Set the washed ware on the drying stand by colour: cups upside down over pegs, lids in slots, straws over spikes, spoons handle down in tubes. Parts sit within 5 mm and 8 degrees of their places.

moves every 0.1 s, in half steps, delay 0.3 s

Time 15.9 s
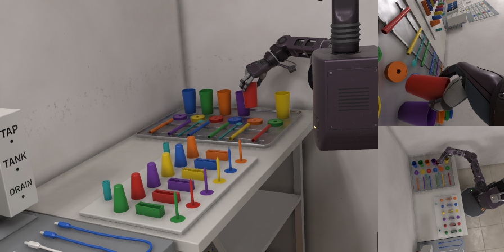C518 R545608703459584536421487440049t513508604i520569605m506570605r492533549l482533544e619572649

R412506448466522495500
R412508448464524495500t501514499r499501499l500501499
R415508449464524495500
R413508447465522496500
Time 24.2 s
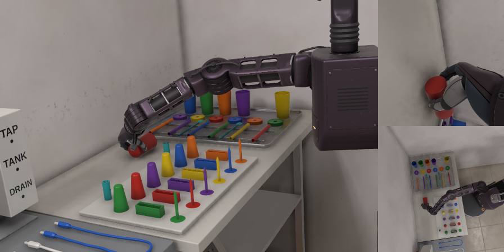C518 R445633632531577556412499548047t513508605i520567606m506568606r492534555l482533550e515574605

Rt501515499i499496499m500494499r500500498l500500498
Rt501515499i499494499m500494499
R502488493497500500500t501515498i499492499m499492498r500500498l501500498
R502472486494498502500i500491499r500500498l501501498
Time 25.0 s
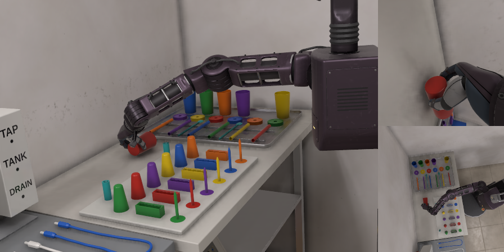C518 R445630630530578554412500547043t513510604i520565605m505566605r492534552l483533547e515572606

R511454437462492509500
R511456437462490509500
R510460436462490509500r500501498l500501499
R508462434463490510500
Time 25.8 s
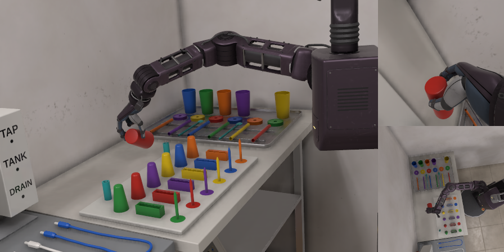C518 R447613604513598511406509533043t512510604i520565605m505566605r492535548l482534543e525556621

R510474430463490510500
R510472430463492510500
R510474430462490509500
R509474428462490509500
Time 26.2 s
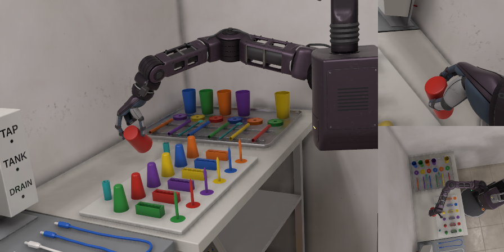C518 R449609592509599489404511524043t512510604i520565605m505566605r492535548l482534543e527555623

R508474430462490509500
R509474428463490510500
R510476430463490510500
R509478431463490510500e501518504
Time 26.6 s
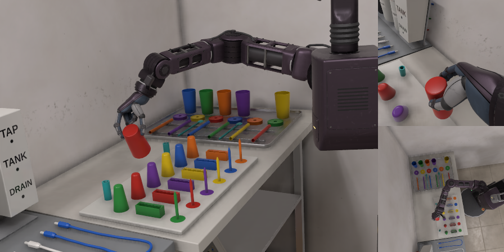C518 R450603578504593465402510515043t512510604i520565605m505566605r492535548l482534543e529557627

R509480431462490509500
R508484430462490509500
R508490434464492509500
R509500438466492508500
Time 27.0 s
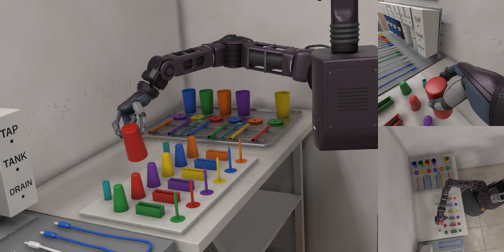C518 R452598563502582442400506506043t512510604i520565605m505566605r492535548l482534543e529561628

R507510450472492506500
R505520464479494505500
R503520480488498504500
R503512490494498502500
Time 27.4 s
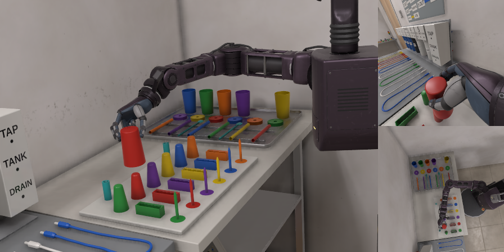C518 R453597549502564423400502499043t512510604i520565605m505566605r492535548l482534543e527570627

hold
R502500496500500500500
hold
hold
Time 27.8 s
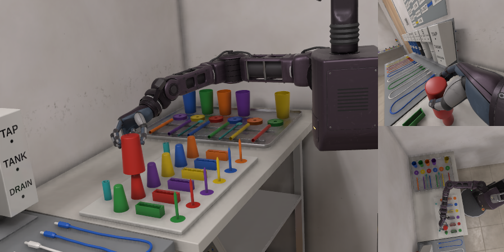C518 R454600547502559420400500497043t512510604i520565605m505566605r492535548l482534543e527573627

R503500498504500499500
R503506498507500500500
R504522495507500500500t502515499i498492499m501493499r500501499l500501499
R502538496e498510497
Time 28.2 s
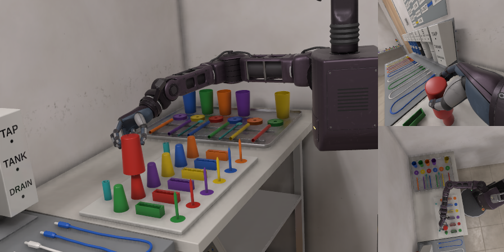C518 R454600547502560420400500497043t512510604i520565605m505566605r492535548l482534543e527573626

R502548496e496514495
R502550499
R502550499
R502548499
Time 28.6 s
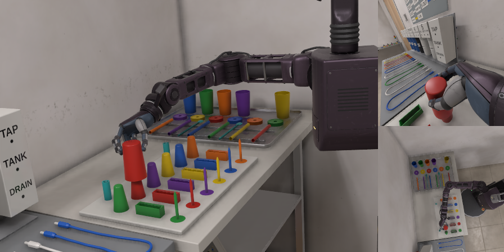C518 R454606546502562422400500497043t513509605i519565605m506566605r492536547l482535542e526574626

R502538499
R502528499
R502514499
hold
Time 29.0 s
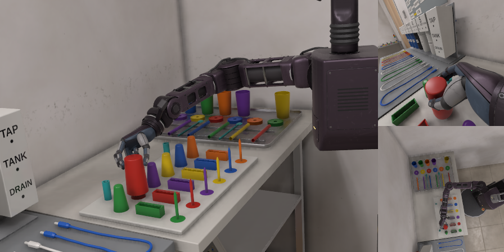C518 R454615546502562422400500497043t513510605i519565605m506566605r492536547l482535542e526578625

R502500496
hold
hold
R502498499502498499500t500508499i500496499m500497499
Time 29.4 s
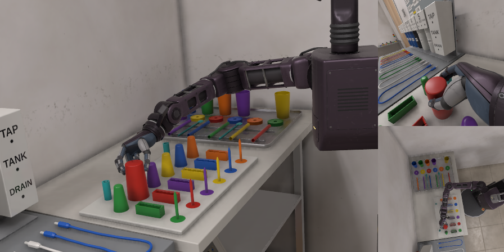C518 R454618546502562422400500497043t513509605i519565605m506565605r492536547l482535542e526580625

Rt499500500i500500501m500500501
R500498497500498500500t500498500i500502500m500502500
R502496499t500496500i500504500m500504500
R504480505501500502500t500490500i500512499m500512499r500500501l500500501
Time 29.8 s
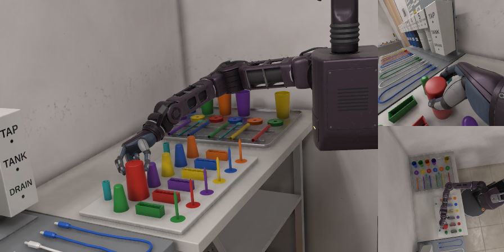C518 R454618546503563422400501496045t513509605i520565606m506566606r492536547l482535542e526580625

R508462514506502501500t500486500i500516500m500515500r500497503l500498504
R521454539513502500500t500491500i500512500r500498505l500499503
R536460565520502500500t500497500r500499503l501499505
R547468587526500501500t500501500r500500502e554454559
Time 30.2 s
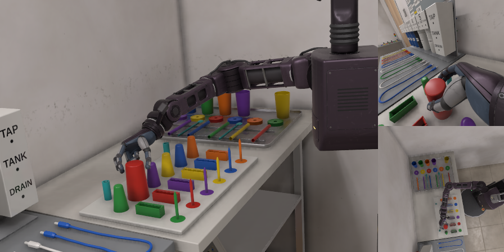C518 R454616547503563423400500496060t513501605i520574606m506574606r492536548l482535543e526580625

R552472593528500501500r500500502l500499503
R553476595530500500500
R553480595532498499500r500500502l500500501
R554482597533498501500
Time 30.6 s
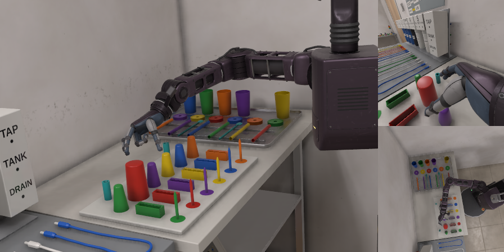C518 R461609561502573432400500498074t513496605i520583606m506583606r492534552l482533548e533572634

R554484597531498502500r500500502
R554488597530500500500e572482536
R554490597532500499500
R554492597532500499500
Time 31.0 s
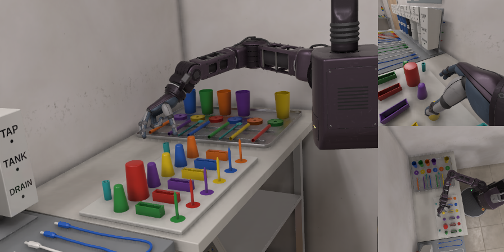C518 R471605581501586449400500498074t513496605i520583606m506583606r492534554l482533550e546566644

R554494597532498499500
R551496596530498500500
R551498596531500502500
R553498598533500501500
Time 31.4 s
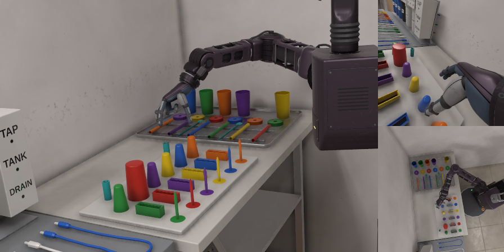C518 R483604604501595470400500497074t513496605i520583606m506583606r492534555l482533550e564564652

R553498595532500499500
R551498596532500499500
R551500596530500500500
R551500596530500500500
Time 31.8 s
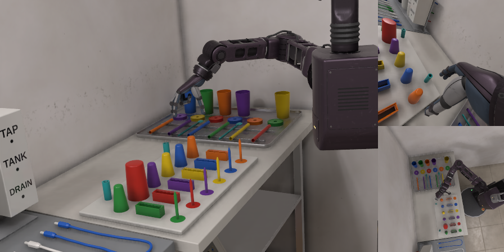C518 R493603625500600491400500497074t513496605i520583606m506583606r492534555l482533550e578566655

R553500595532500499500
R553498595533500501500
R551500596533500501500
R551502596530500500500
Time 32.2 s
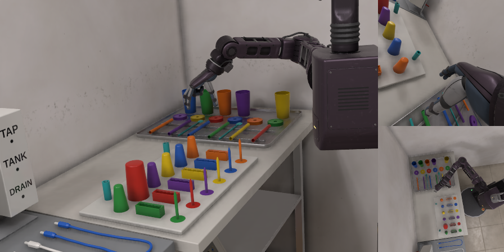C518 R502603643499600509400500497074t513496605i520583606m506583606r492534555l482533550e588569656

R551502596530500500500
R551504596530500500500
R551506596533500501500e546528485
R551510596533500501500e542532486
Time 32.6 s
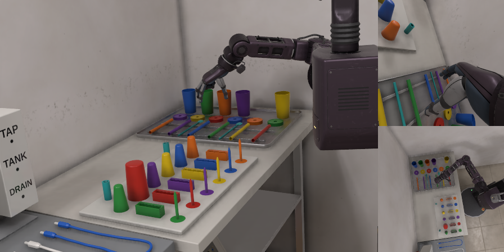C518 R512604663499596529400500497074t513496605i520583606m506583606r492534555l482533550e600572655

R551512596531500502500
R551514596530502500500
R550514595532502499500
R550516595533500501500
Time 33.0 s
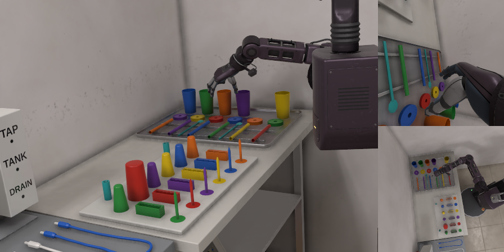C518 R524605686498586551400500497074t513496605i520583606m506583606r492534555l482533550e612577651

R550520595531500502500e524512489
R548520591528500501500e514516492
R542518581526500501500
R531512562520500500500
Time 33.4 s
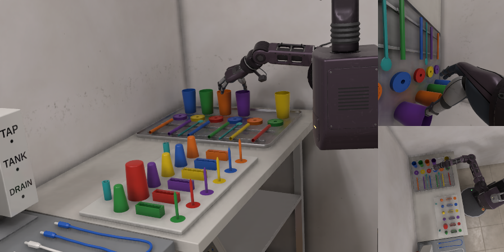C518 R534608706498573568400500497074t513496605i520583606m506583606r492534555l482533550e618578649

R524510542516500501500
R510504520510500500500
R504500505
R499498498
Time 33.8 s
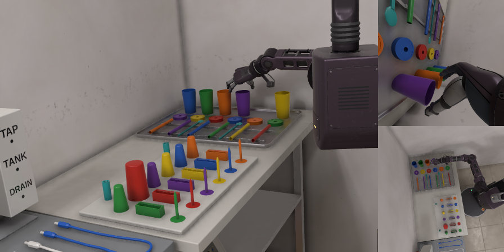C518 R541611719497564577400500497074t513496605i520583606m506583606r492534555l482533550e619580648

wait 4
R495500496
hold
hold
hold
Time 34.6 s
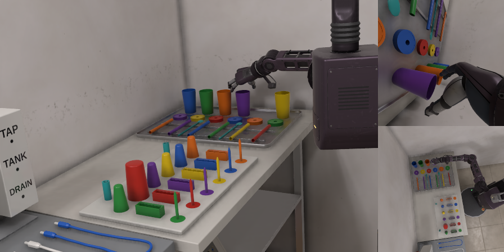C518 R542611721497561579400500497074t513496605i520583606m506583606r492534555l482533550e619580648

R499510496t500504500i500496500m499496500
R499524496
R500532497497500500500i500496500m500496500
R500532497t500503500i500496500m500496500
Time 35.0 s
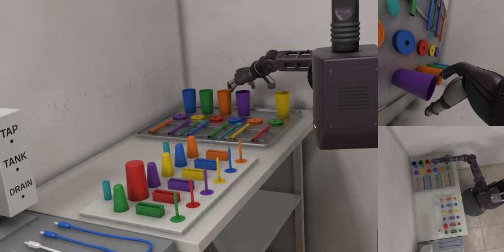C518 R541611721497561579400500497074t513496605i520582606m506583606r492534555l482533550e619580648

R499526498t500503500m500495500
R498520497t500503500i500496500
R498510497t500503500i500496500m500495500
R498506497t500503500m500495500
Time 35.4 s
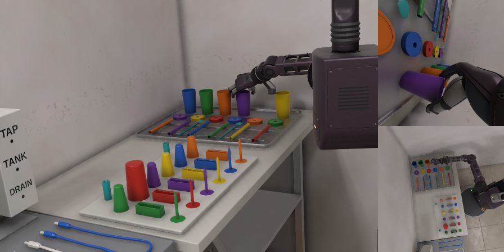C518 R542618721498562578400500497062t513501605i520576606m505576606r492534555l482533550e618580648

Rt500503500i500496500m500495500
R499500498t500503500i500496500m500495500
Rt500498500i500496500m500499500
Ri500496500
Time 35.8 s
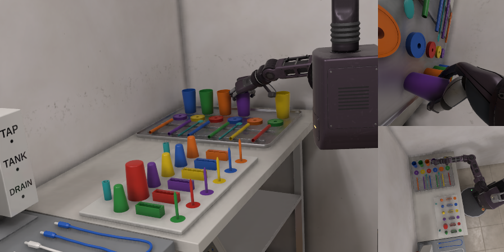C518 R541620720498562578400500497055t513504605i520572606m505571606r492534555l482533550e618581649

Ri500496500
Rt500499500i500499500
Rt500505500i500499499m500497499
Rt500511500i500497499m500494498r500500498l500500498
Rt501514499i499494499m500493498
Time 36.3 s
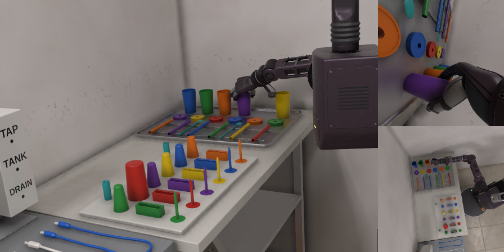C518 R541620721497562578400500497054t513502605i520567606m505569606r492534555l482533550e618580649

R495488494498502501500t500513500i499493500m500494499r500500497l501500498
R486470488494502502500t500513499i499492499m500492499l501501498
R471458477485504504500r500500498
R451456464476508505500t500514499r500500498l500500498e474492512
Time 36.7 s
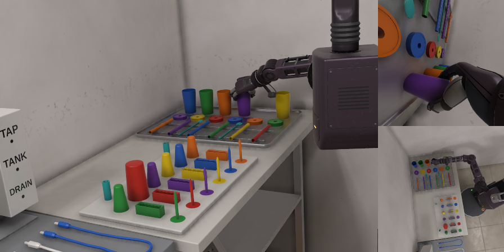C518 R541620721497562578400500497050t513505605i520567605m505568605r492534554l482533548e618580649

R435460453468510507500m500494499r500500498l500500498e462490516
R426466448464510509500e453488517
R424474444462510509500t501515500r500500498l500500498
R424484444460510510500
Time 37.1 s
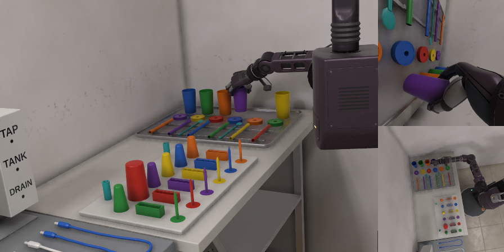C518 R536614716498569572400497500050t512504604i520566605m505566605r492534551l483534546e616579650

R424492444460510510500
R424496444462512509500r499501499l500501499
R424502444462512509500
R424506444463510510500
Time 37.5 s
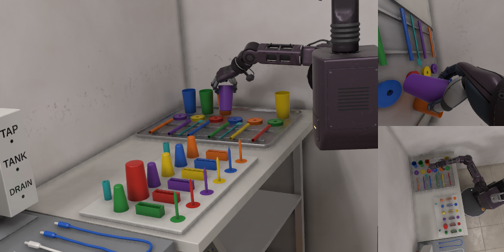C518 R520609704498587549401492510050t512504605i520566605m505567605r492534549l482534544e603575654

R426508443463510510500
R426508443463510510500r500501499
R424510444460510510500
R424514444460510510500
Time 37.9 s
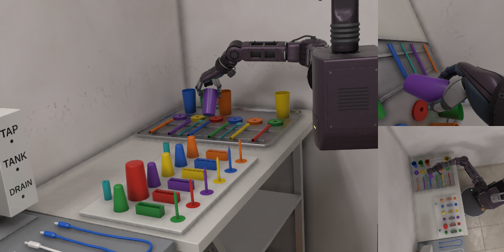C518 R505610693495597525402490520050t512504605i520566605m505567605r491534548l482535543e591571655

R427516445463512510500
R428518446463512510500
R431524447463512510500e437496489
R432528448463510510500
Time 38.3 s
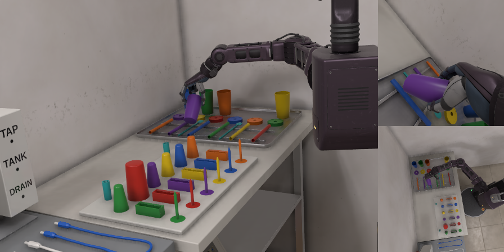C518 R491612682490600502405490528050t512504605i520566605m505567605r491535547l482535543e581569655

R433534450463510510500
R436544450463510510500
R440550452463510510500
R446550458466510508500
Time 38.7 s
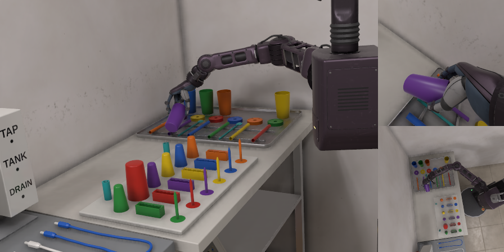C518 R475618670482595474408494539050t512504605i520566605m505567605r491535547l482535543e566569653

R458546467473508507500
R475538479484506505500
R490526490
R499512496
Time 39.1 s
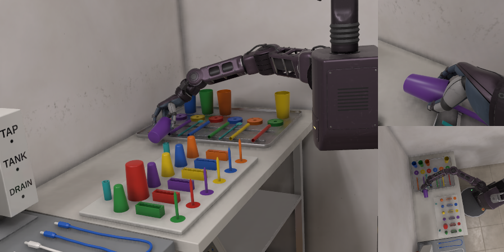C518 R464626662476586455411498545050t512504605i520566605m505567605r491535547l482535543e558574649

hold
hold
hold
hold
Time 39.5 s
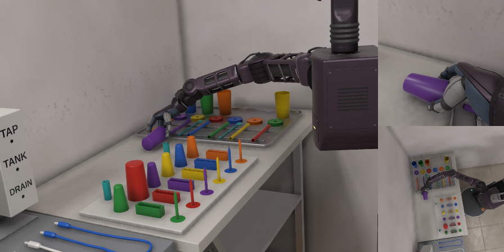C518 R461632659473582449412500548050t512504605i520566605m505567605r491535547l482535543e554579647

R503498498
hold
R503496498
hold
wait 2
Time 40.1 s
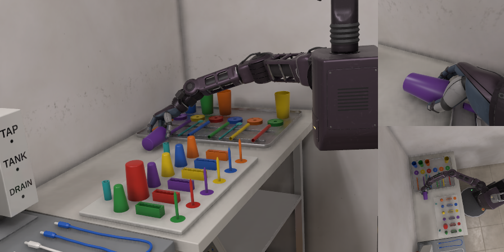C518 R461632659473582450412500548050t513504605i520566605m505567605r491535547l482535543e554579647

R502498496500502500500t500507500i500497500m500497499
Rt501500500i500499500m500499500
R502498499t500498500i500502500m500502500
Rt500496500i500504500m500504500
R499488496506500498500t500491500i500515500m500515500r500500501l500500501
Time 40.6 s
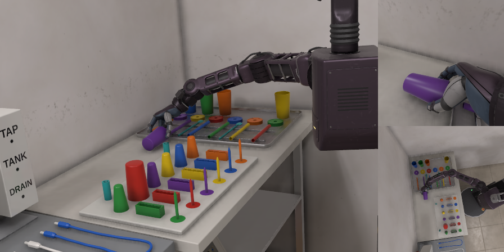C518 R461632659472582450412500548050t513504605i520566605m505567605r491535547l482535543e554579648

R500478493512498493500t500491499m500515500r500498503l501498502
R498474491522498489500t500497500i500510500m500510500r500499505l500498504
R497476490528498484500t500501500l500499503
R495482486533500481500r500500502
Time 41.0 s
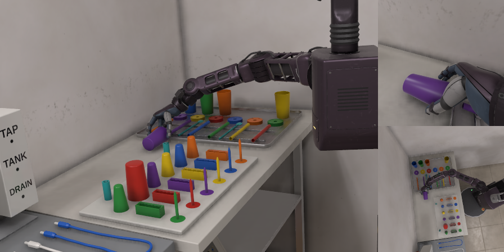C518 R461631659473583452412500548068t513496605i520577606m505577606r492535548l482535543e554578648

R495488484535500479500r500500502l500500501
R494492482536500481500l500500501
R493494480536500481500r500500502l500500501
R492496479536500481500r500500502l501500501e469482481
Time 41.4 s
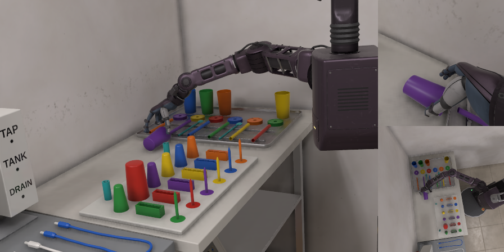C518 R460628657485595471412501547075t513495605i520583605m505583605r492534552l482533547e551568647

R492498479536500481500l501500501e471494481
R492500479536500481500l500500501e467502479
R492500479536500481500r500500501l500500502
R492500479536500481500
